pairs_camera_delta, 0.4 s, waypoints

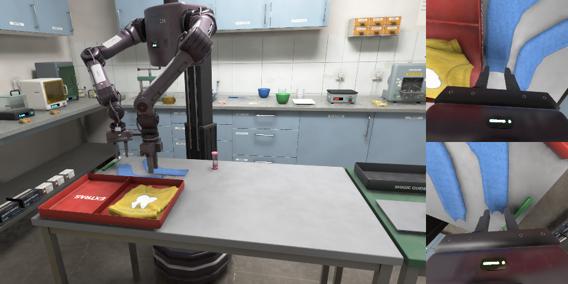R -431 62 1255, 2 95 32, -91 15 -38, 33. L -249 108 1105, 2 95 32, 19 -31 93, 34. Base. Camera 509, -2 -95 -32

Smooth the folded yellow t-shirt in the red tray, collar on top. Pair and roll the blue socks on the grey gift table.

R: position x=+0 y=+43 z=+17 rotation rx=-0.6 ry=+0.1 rz=-0.1 | L: position x=+3 y=+43 z=+15 rotation rx=+0.0 ry=-0.4 rz=-0.5 | base forward=+0 left=+0 turn_left=+0.0
